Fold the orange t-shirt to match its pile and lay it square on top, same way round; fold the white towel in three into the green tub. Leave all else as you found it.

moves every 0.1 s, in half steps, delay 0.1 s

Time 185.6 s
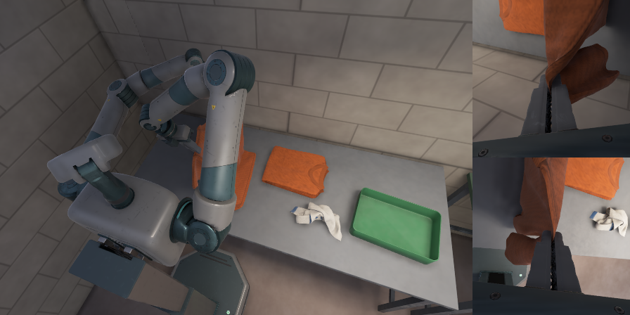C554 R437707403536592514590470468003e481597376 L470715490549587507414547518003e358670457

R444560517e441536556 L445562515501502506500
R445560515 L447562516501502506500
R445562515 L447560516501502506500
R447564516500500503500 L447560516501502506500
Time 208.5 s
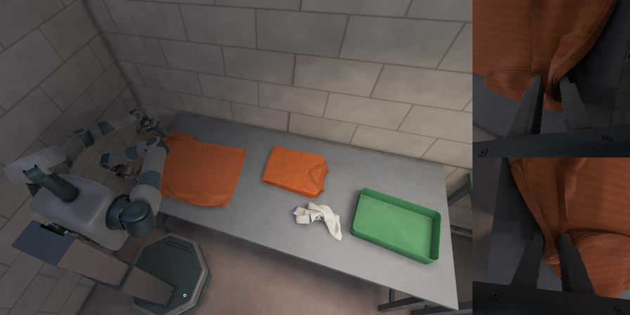C554 R309833450522597508594481472025e375743438 L343831537553585499417552520028e252754474

R476432510505484521510 L469430505497484505508
R502424504501474513500 L484420499494476508500e474446513
R522420501498466506508 L493414493492470511508
R542418500496464502500 L495410487491466513500
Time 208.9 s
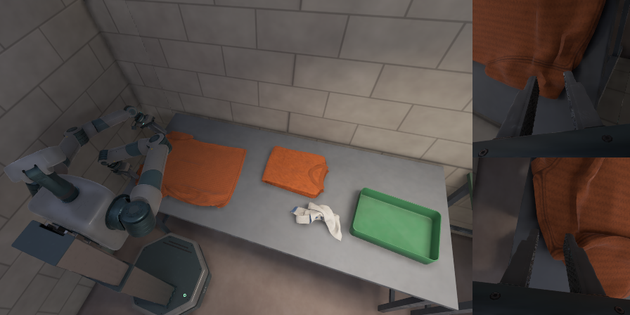C554 R307822451512599512598491482043e381736440 L339821537550587502414550510044e246747475

R553416501494462501508 L495406482489464512508
R568416501494462501500 L496404478489464512500
R578416501494460501508 L497402473489464512507
R585416501494460501500 L496400471489464512500
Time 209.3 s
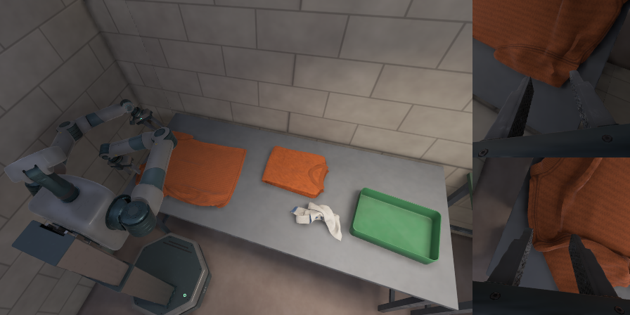C554 R314811452509599511600491499059e393727441 L338809535544589506411545494059e243738477

R591414503496460499508 L496400468491464513508
R595416503496462499500 L494400467489464512500e499438509
R597418505496462499508 L495402465489464512508e501436508
R598420503494462498500 L494404464489464512500
